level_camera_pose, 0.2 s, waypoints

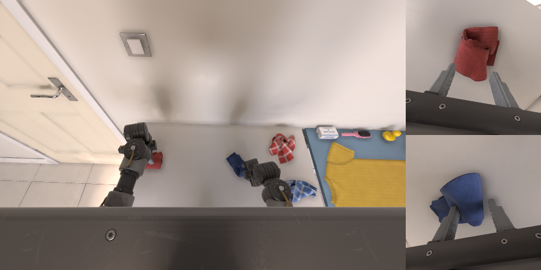R 209 826 271, -10 94 31, 29 33 -90, 52. L -243 772 336, 0 100 0, -17 0 98, 60. Base. Head 0 60. Camera 1618, 0 87 50, 100 0 0
R552706318490594531529533410052 L439693334500600500483500598060 B500500500 E500500

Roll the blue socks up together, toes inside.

R552707318
